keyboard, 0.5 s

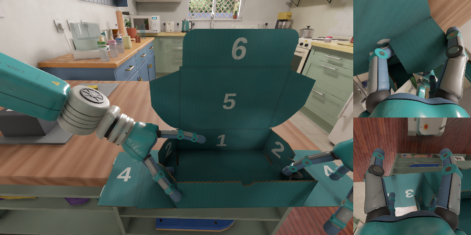R 277 269 171, -14 99 -1, -71 -9 70, 126, tips 0 -73 123, 73 0 123, 0 74 122, -72 0 123. L 5 269 258, 81 59 0, -1 1 100, 126, tips 0 82 118, 36 0 123, 0 -89 114, -73 0 123. Base. Head 0 31. Camera 1151, 0 52 85, 100 0 0

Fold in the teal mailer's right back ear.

R> d24 r45 s4 j7 middle 0 -1 1
